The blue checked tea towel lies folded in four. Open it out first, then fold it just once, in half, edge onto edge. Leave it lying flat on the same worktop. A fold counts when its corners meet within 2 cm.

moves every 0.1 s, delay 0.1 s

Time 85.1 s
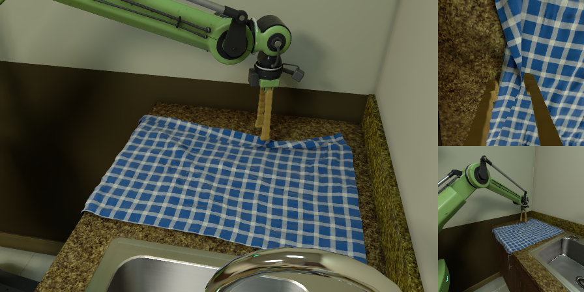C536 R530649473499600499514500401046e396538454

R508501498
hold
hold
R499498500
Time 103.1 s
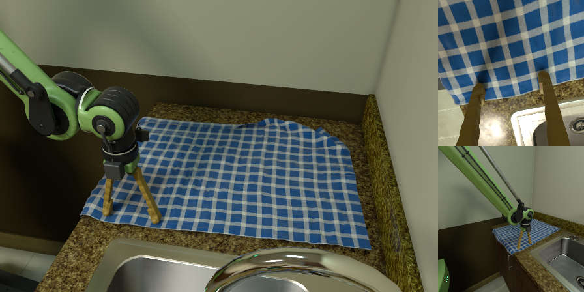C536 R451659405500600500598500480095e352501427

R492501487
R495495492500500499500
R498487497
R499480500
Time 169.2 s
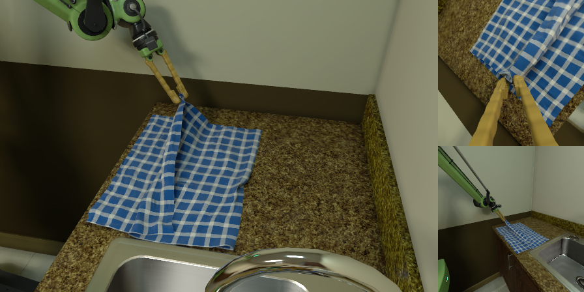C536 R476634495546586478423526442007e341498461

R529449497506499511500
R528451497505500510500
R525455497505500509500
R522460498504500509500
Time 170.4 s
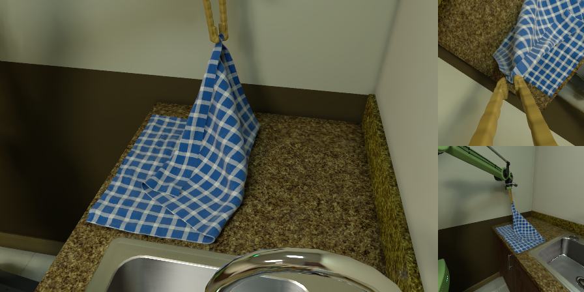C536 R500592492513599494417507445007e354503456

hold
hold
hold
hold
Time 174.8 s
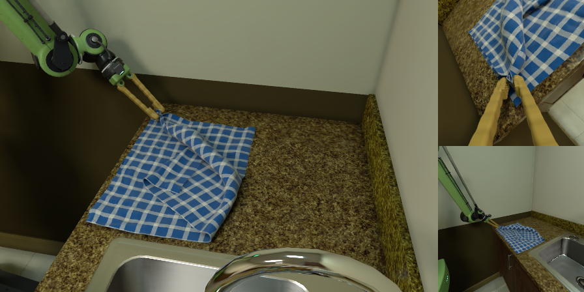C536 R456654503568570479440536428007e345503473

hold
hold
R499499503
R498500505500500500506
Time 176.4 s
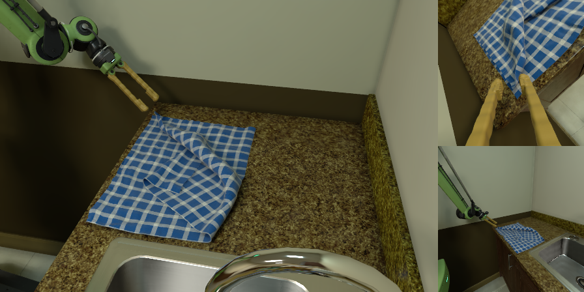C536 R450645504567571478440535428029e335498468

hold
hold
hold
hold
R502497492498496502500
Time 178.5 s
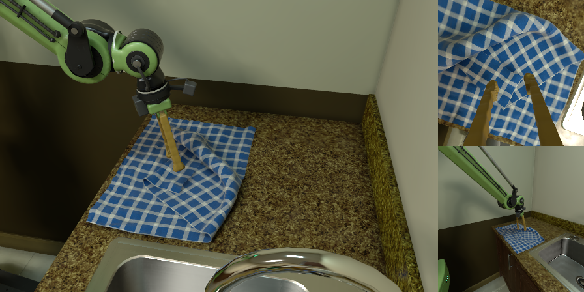C536 R475642430516599498539491409047e348499437

R510513464499485507500
R508512471499488506500
R507511476500490505503
R506509482500492504500
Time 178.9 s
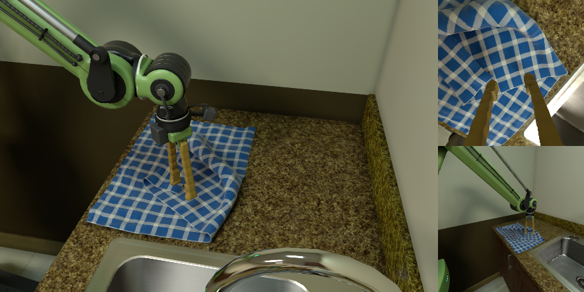C536 R480648414504600499560497420047e360505431

R504506486500494502500
R501502493500497501500
R500500498
hold
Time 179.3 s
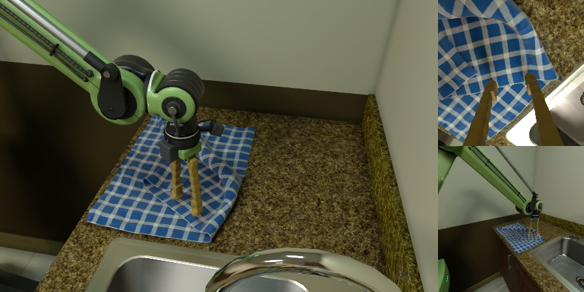C536 R482651408500600501568500426050e365509427

hold
hold
hold
R500505500
R501511501
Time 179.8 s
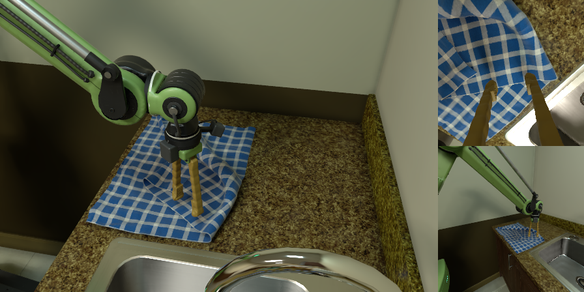C536 R483652408500600500568500426050e365509427

R501512501499500500500
R500509500
R500504500
hold
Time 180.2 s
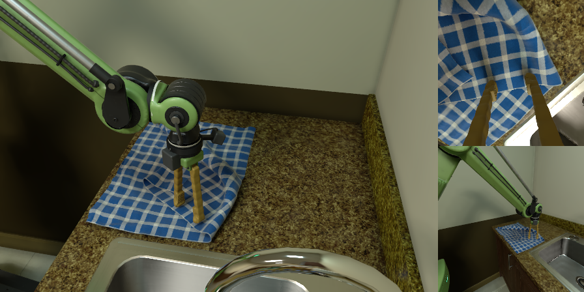C536 R483657408500600499568500426050e368511427

hold
hold
hold
R499500500
R499502500500500500489
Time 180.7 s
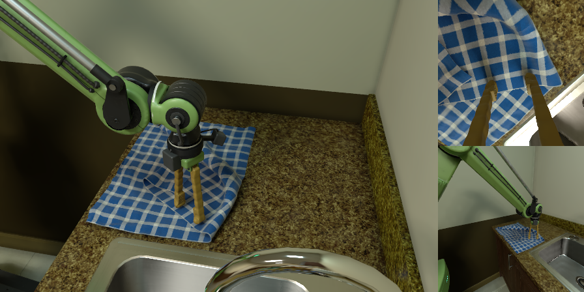C536 R483657408500600499568500426050e369511427

R499501501
R498499502500500500479
hold
R498499501500500500475
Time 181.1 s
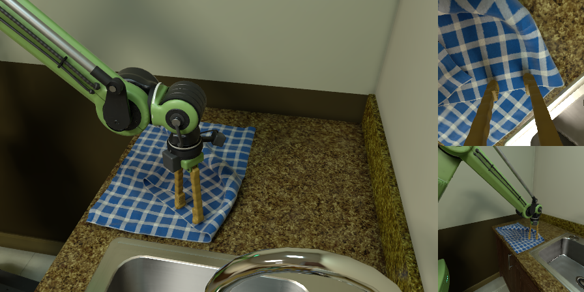C536 R483658408500600499568500426041e369512427

R498499501
R498498502500500500490
R498499502500500500490
R498499501500500500482
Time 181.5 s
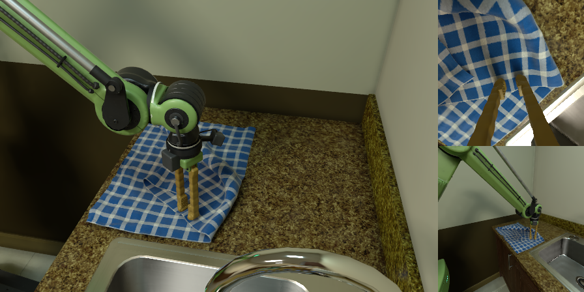C536 R483658408500600499568500426017e369511427

hold
R499499501
R499500502
hold
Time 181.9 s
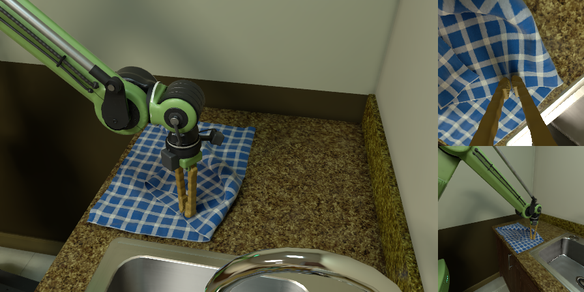C536 R482657409500600500568500426002e368511428

hold
hold
hold
R501494495500495499500
R505488490500489500500
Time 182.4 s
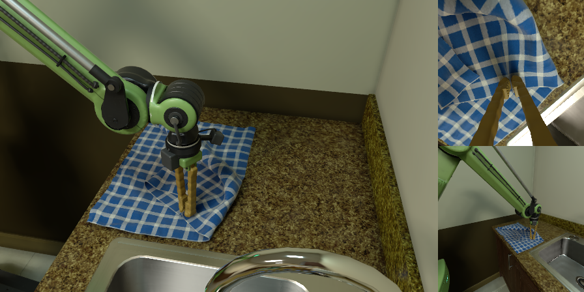C536 R482657409500600500568500426002e368511428

R508485486500485500500
R511486484500483500500
R513491481500481500500
R515495480500480499500
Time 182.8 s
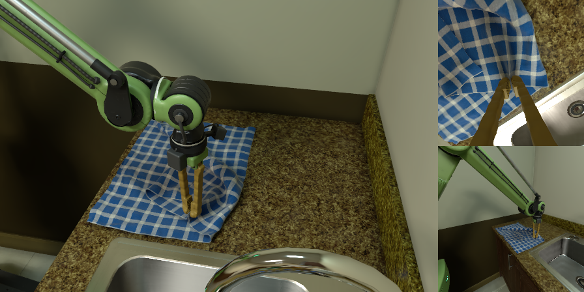C536 R486652403500600500581500442002e368511426

R515498480499480499500
R514499480499480499500
R512503483500484500500
R508507488500488500500
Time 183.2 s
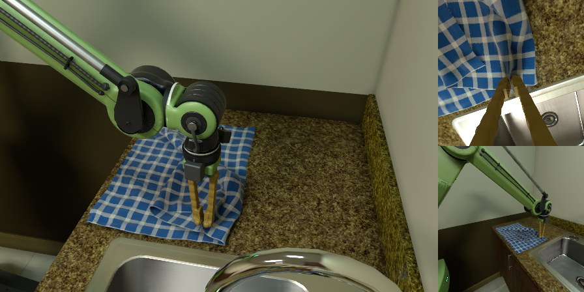C536 R493651394500600500595500469002e372515422

R502510494
R499511498499498499500
R499507500
R499502500
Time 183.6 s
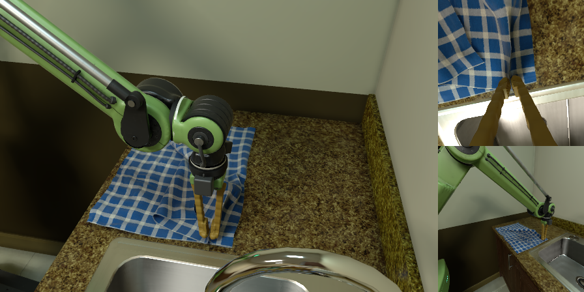C536 R495656391500600500598500480002e376518420

hold
R499498500
hold
hold
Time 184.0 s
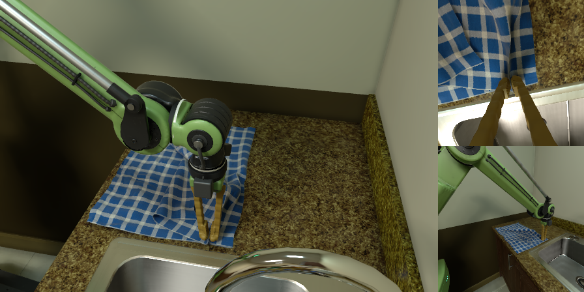C536 R495657391500600499598499480002e376518420

hold
hold
R497498501500500500512
R495498501500500500524
R495497501
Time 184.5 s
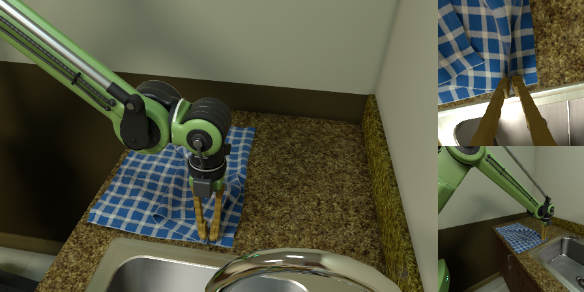C536 R494657391500600499598500480004e376518420

R496495501500501500500
R497491501501506501500
R497486501501511502504
R497482501502517502500
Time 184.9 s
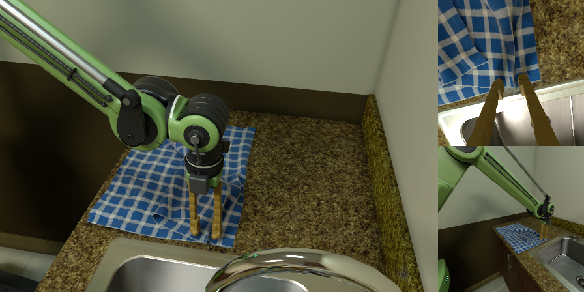C536 R493654391499600500597501474027e374516420

R496480503502523503503
R495485505501528505500
R494491508499531506503
R492496511498532506500
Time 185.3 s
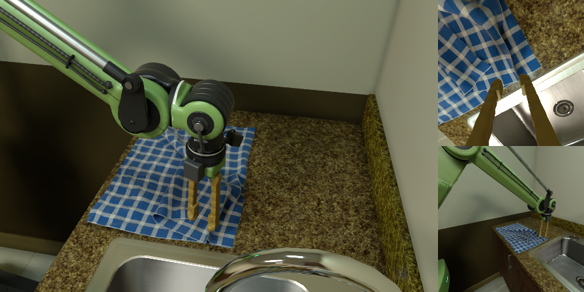C536 R491648393494600503580507441032e372515420

R491498512499532507503
R491500513499532507500
R491500513498532507503
R491499514498532507500
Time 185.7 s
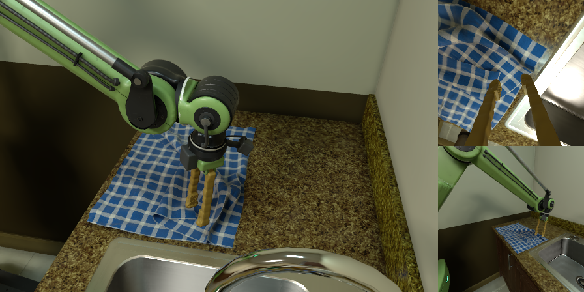C536 R488647398486599505542511410038e373516422

R492500513499532507503
R492501512499532507500
R491500513499532507500
R492499513499531507500
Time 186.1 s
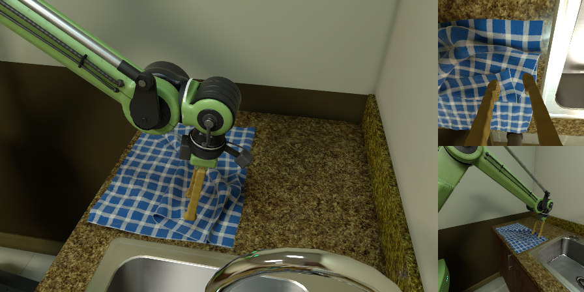C536 R484648404479597511493510401042e375517422

R492499512499530507505
R493499511499527506500
R494499509499524505500
R495499508499521505500
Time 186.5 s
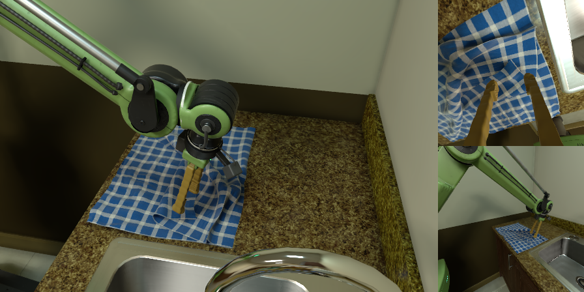C536 R481648409477595519452506413047e375517422

R495501507499517504503
R497504504499513503500
R498506502499510503500
R499505501
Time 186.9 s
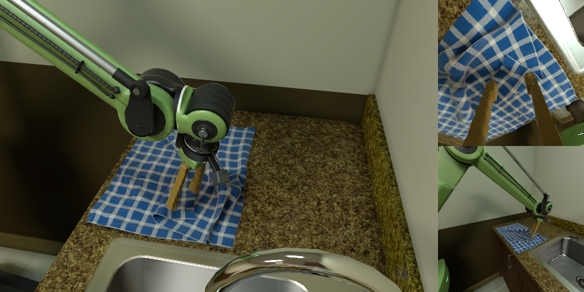C536 R480650411476594523432501427050e375517422

hold
hold
hold
R499505498501500500500
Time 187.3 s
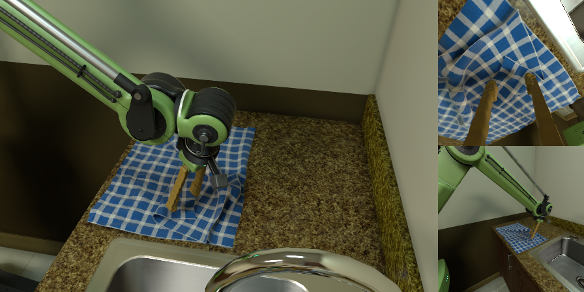C536 R480651411476594523430500429050e376517422

R499511496
R499511496
R499508499
hold
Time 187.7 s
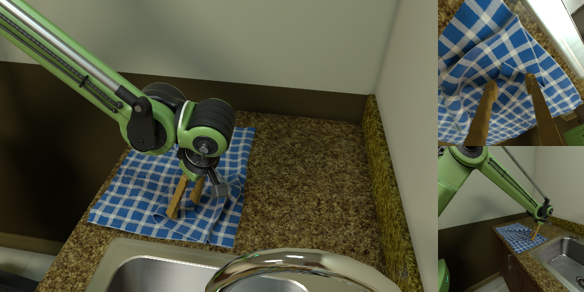C536 R480655410476594524430500429050e378519421

hold
R499499501
hold
hold
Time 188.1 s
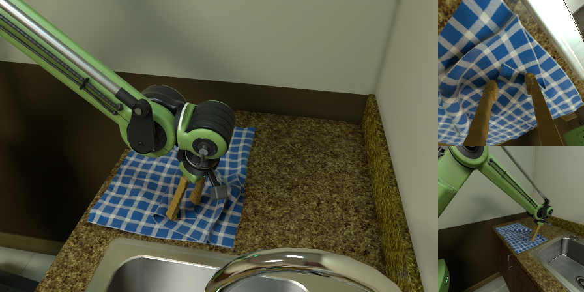C536 R480656410476594524430500429050e378520421

R499500500
R499502500500500500490
R500501500
R500499501500500500480
R500498502
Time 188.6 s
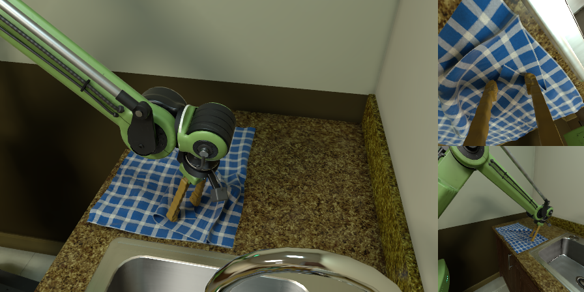C536 R480657410476594524430500429050e379520420

R500498502500500500475
hold
R500499501500500500482
R501499501
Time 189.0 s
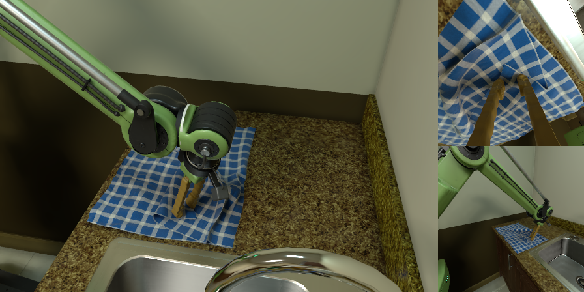C536 R480657410475594524430500429020e379520421

R501499501500500500493
R500499501500500500495
R500499501
R500499501
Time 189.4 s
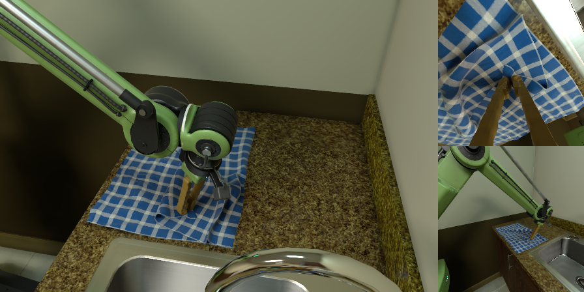C536 R481657411475594524430500429001e379521421

R500499501
hold
hold
hold
R496489499502496495500
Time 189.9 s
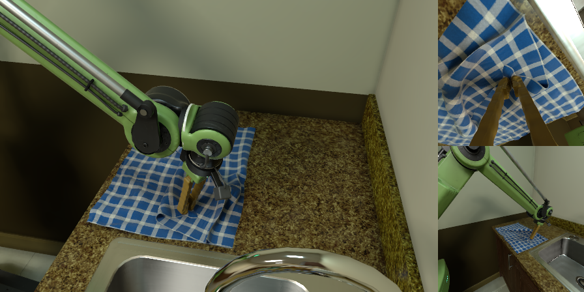C536 R481657411475594524430500429001e379521421

R492479498504492489500
R487471496505488484500
R485468495506484481500
R481468493505482479500
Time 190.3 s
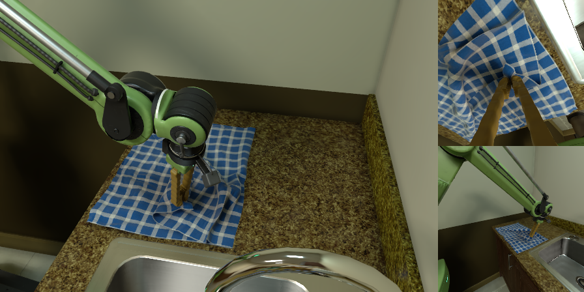C536 R477648410488595528442516420001e370513421

R478470493503481476500
R476474494502480474500
R474477494502480474500
R474483495501480474500
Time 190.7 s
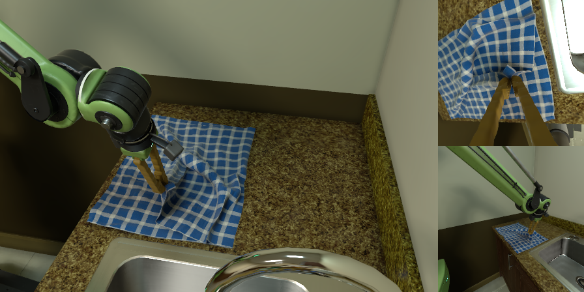C536 R468636407515593533478535409001e347500423

R474491497500480474500
R474502499497481474500
R474511501495482473500
R474517504494483473500
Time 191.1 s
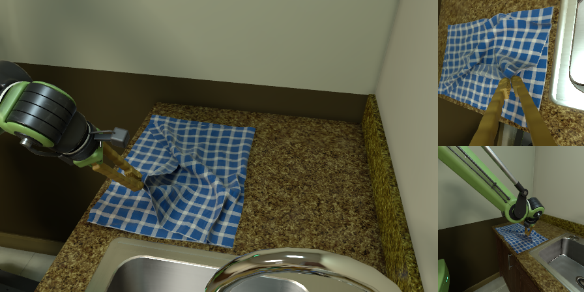C536 R457634406540583539520534408001e331494424

R474521504494484473500
R474523504494485476500
R475524504494487480500
R478524505496491487500
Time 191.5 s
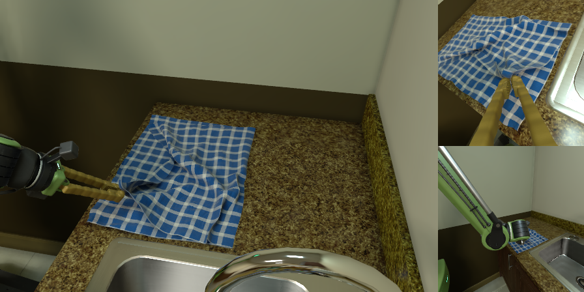C536 R446644408561566544550511414001e332495419

R481522504498496494500
R484518503499498498500
R487513503499498499500
R493507502
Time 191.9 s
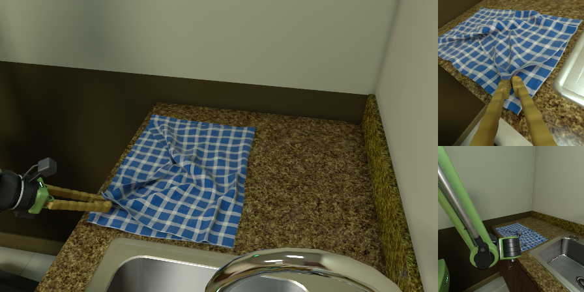C536 R438653409565561545555503417001e342500411

hold
hold
hold
hold
